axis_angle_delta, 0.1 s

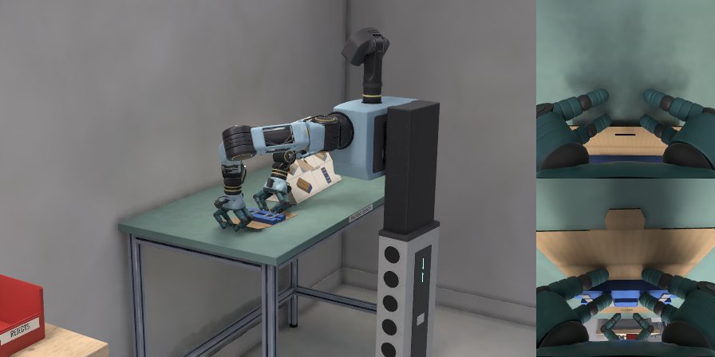R 418 92 867, -3 44 -90, -100 -6 0, 35, tips 18 -26 111, 19 25 110, -19 25 110, -19 -25 111. L 402 296 860, 0 0 -100, 100 7 0, 37, tips 19 27 111, 19 -27 111, -19 -26 110, -19 26 110. Base. Camera -1290 2094 1684, 63 -74 -25, -76 -65 -1

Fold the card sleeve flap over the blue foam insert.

right position: -0.1 0.1 -1.1; rotation: -0.52 0.84 0.12 0.4; gripper: 4.1; thumb: 0.0 -0.3 0.2; index: 0.0 0.5 0.3; middle: 0.0 0.7 0.4; ring: 0.0 -0.7 0.4
left position: 0.2 -0.7 -0.4; rotation: -0.99 -0.16 0.00 2.1; thumb: 0.0 -0.1 0.0; index: 0.0 -0.1 0.1; middle: 0.0 -0.1 0.0; ring: 0.0 0.0 0.1
base: 0.0 0.0 0.0
